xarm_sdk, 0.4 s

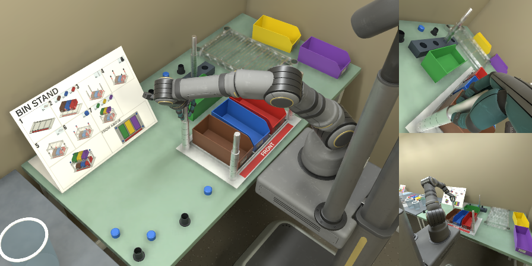R 461 191 169, 0 0 -100, 15 -99 0, 12, tips 13 25 104, 19 50 105, 4 49 105. Base. Camera -201 884 1146, 44 -51 -74, -75 -66 1
arm.set_servo_cartesian([461.1, 191.4, 168.8, -179.9, -0.3, 8.5])
arm.set_gripper_position(125)
arm.move_thumb(13.1, 25.4, 104.1)
arm.move_index(18.6, 50.2, 105.2)
arm.move_middle(3.6, 49.5, 104.5)
base.move(0.0, 0.0, 0.0)

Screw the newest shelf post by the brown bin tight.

arm.set_servo_cartesian([460.2, 191.7, 170.0, -180.3, -0.2, -34.4])
arm.set_gripper_position(0)
arm.move_thumb(15.0, 37.8, 100.2)
arm.move_index(17.5, 41.7, 102.3)
arm.move_middle(3.8, 45.8, 102.8)
base.move(0.1, 0.0, 0.0)
